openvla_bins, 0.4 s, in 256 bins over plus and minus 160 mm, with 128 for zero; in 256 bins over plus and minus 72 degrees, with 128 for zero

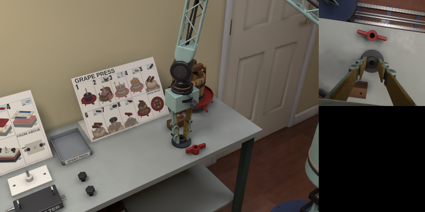R 98 133 1406, 3 84 54, -86 30 -42, 39. Base. Camera 1680, -2 -84 -55

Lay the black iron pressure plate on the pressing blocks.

128 110 120 128 128 128 43 128 128 128
